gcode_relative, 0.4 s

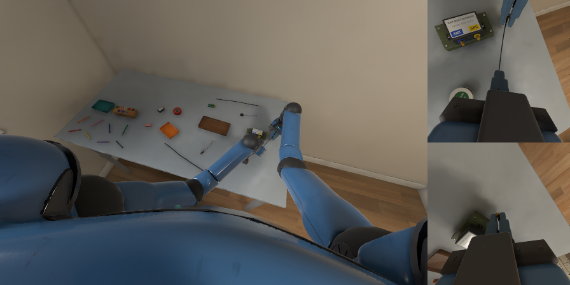R 630 -264 841, -6 6 -100, -67 -74 -1, 8. L 520 -174 853, 36 -37 -85, -63 -77 7, 0. Base. Camera 97 11 1590, 50 9 -86, 17 -98 0

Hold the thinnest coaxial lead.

T1 G91 G1 X-17.7 Y29.0 Z10.0 A-0.1 B0.1 C13.0 S0.0
T2 G91 G1 X-30.6 Y7.3 Z15.4 A-10.1 B5.9 C11.0 S0.3
